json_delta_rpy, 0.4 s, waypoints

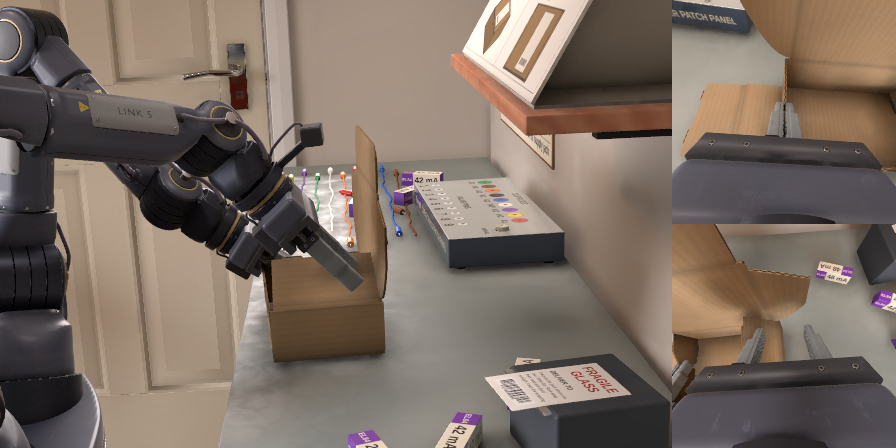R 510 -119 115, 67 0 -74, -1 -100 -1, 56. L 479 101 37, 82 -1 -58, -1 -100 1, 2. Base. Camera 403 -1260 483, 8 96 -26, 99 -10 -5

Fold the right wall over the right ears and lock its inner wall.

{"right": {"position": {"x": -1.7, "y": 17.9, "z": -49.2}, "rotation": {"roll": -0.7, "pitch": 0.2, "yaw": 0.0}}, "left": {"position": {"x": 0.4, "y": -1.4, "z": -0.1}, "rotation": {"roll": 0.2, "pitch": 0.1, "yaw": 0.0}, "grip": 0.00}, "base": {"forward": 0.2, "left": 0.0, "turn_left": 0.0}}
